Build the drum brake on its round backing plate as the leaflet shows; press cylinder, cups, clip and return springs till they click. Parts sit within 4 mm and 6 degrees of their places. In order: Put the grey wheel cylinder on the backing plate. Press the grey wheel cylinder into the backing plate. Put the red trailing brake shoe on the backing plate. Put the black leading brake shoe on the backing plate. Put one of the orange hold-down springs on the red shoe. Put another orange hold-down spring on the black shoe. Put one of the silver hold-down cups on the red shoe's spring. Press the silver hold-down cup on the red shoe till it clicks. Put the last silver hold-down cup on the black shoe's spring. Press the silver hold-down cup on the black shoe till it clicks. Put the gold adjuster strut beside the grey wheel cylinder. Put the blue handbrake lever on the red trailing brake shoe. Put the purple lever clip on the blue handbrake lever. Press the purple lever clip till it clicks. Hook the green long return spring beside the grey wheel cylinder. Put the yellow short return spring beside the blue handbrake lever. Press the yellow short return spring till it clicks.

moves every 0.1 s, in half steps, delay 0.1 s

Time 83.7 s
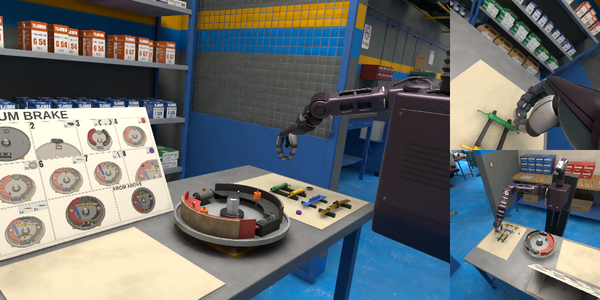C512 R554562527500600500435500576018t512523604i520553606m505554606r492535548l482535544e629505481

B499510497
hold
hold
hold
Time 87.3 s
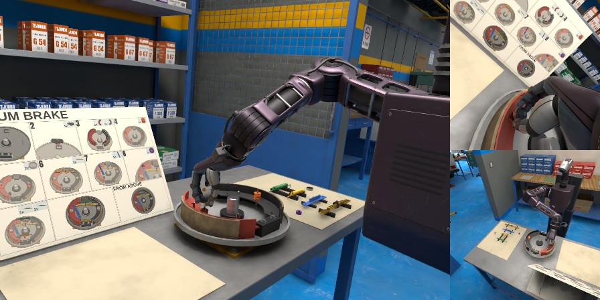C512 R495569434500600500425500567018t512523604i520553606m505554605r492536548l482535544e562499458

hold
R502500501t502508499i499494498
hold
hold
hold
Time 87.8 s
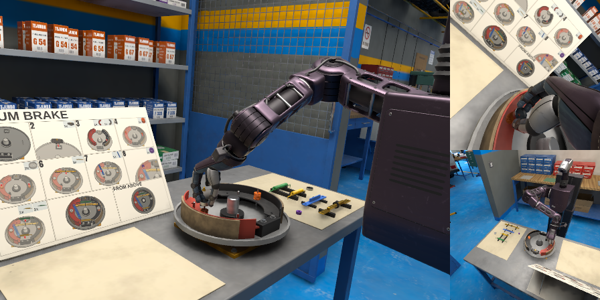C512 R496569434500600500425500567018t512522605i520552606m505553605r492536548l482535544e562499459

hold
R499502497
R498504499497500501500
R500506500
R500508500
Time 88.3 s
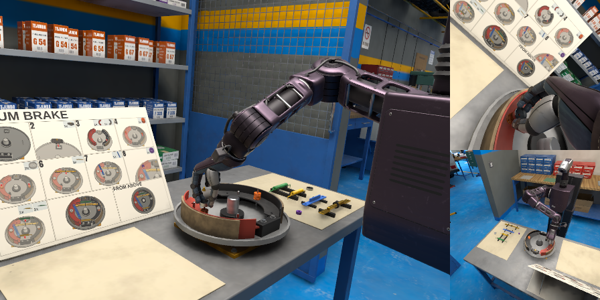C512 R495570434500600499425500567018t512522605i520552605m505553605r492536548l482535544e562499459

R501508498
hold
Rt500509498i499496499m500498500
hold
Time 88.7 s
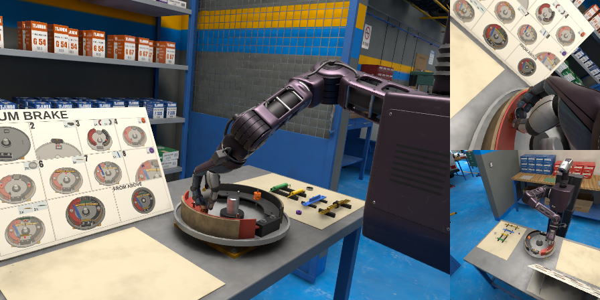C512 R495571434499600498425501567018t513522605i520552605m505553605r492536548l482535544e562500459

hold
R501502498
R501506498501500498500
R501506498
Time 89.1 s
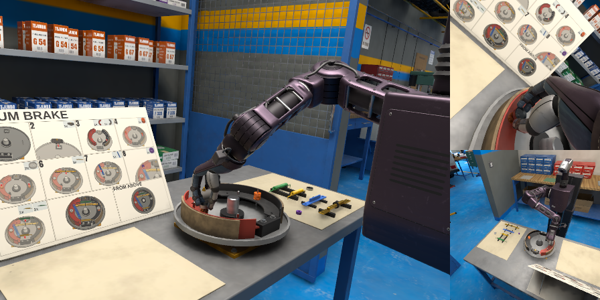C512 R496571434499600499425500567018t512522605i520553606m505554606r492536548l482535544e562500459

hold
hold
Rt501507498i500496499
Rt500502500i500499500m500499500
Rt500499500i500501500m500501500
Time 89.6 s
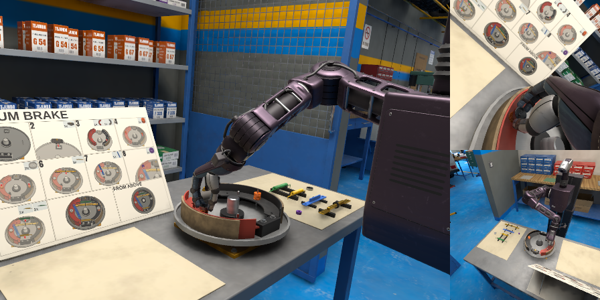C512 R496572434500600499425501567018t512523605i520553606m505554606r492536548l482535544e562501459

Rt500497500i499503500m500503500
Rt500495500i499505500m500505500
Ri500507500m500506500r500498502l500500501
Rt501498500i500504500m500503500r500499504l500498504
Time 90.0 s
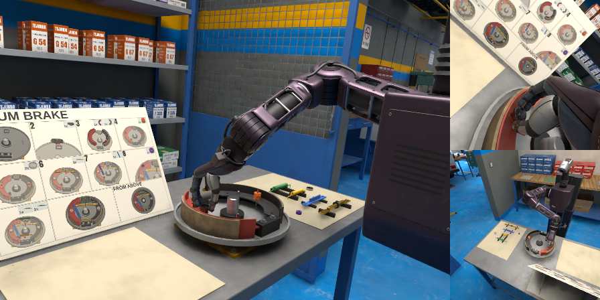C512 R496572435500600499425501567026t512519605i520557606m505558606r492536549l482535544e562501459

Rt501501499
Rr500500502l500500503
Rr500500502l500500501
Rl501500501
R502490496r500500502l501499502
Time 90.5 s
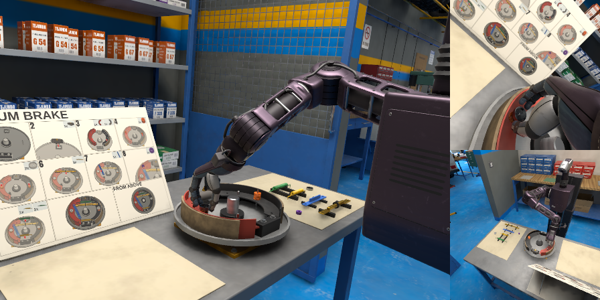C512 R496572435500600499425501567029t513519604i520560606m505560606r492534553l482533548e562501459

R503482497502500501500t500505500i500493499m500494499r500499502
R503484497t500510500
R502494496503500499500i500493500m500494500
Rt500503500i500495500m500495500
